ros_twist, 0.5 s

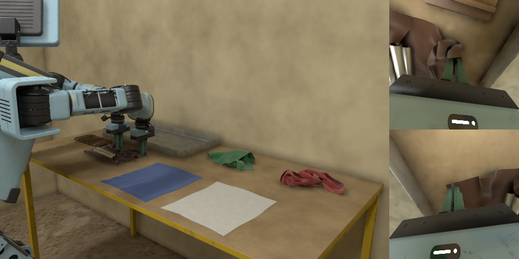R 622 -103 814, 1 0 -100, -100 0 -1, 3. L 607 63 814, -2 -1 -100, 100 0 -2, 8. Base. Camera -471 -1357 1366, 73 63 -26, 65 -76 1

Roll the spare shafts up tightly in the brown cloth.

right_twist: {linear: {x: -0.003, y: -0.001, z: 0.000}, angular: {x: 0.00, y: 0.00, z: 0.00}}
right_gripper: {position: 0.006}
left_twist: {linear: {x: -0.001, y: 0.001, z: -0.001}, angular: {x: 0.00, y: 0.00, z: 0.00}}
left_gripper: {position: 0.007}
cmd_vel: {linear: {x: 0.000, y: 0.000}, angular: {z: 0.000}}
